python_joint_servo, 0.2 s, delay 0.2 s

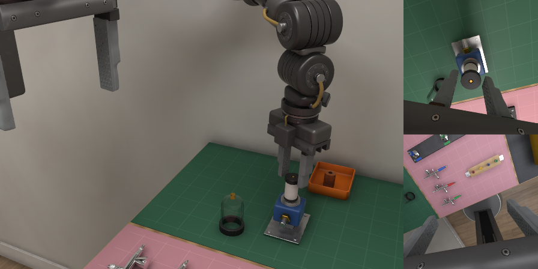R joints 148 -11 -132 96 -28 51 -155, 456 31 404, 0 0 -100, 0 -100 0, 110. L joints 94 56 -111 89 -73 3 16, 514 465 121, 0 0 -100, 96 -29 0, 40. Torso joints 801. Camera 797 -192 553, -54 71 -45, 79 61 0
right.servo_j([2.580, -0.186, -2.297, 1.677, -0.487, 0.889, -2.713])
right.gripper.move(0.110)
left.servo_j([1.646, 0.971, -1.929, 1.556, -1.274, 0.045, 0.286])
left.gripper.move(0.040)
torso.move(0.801)

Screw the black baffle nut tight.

right.servo_j([2.586, -0.186, -2.300, 1.675, -0.482, 0.897, -2.712])
left.servo_j([1.666, 0.970, -1.954, 1.565, -1.267, 0.053, 1.314])
torso.move(0.798)
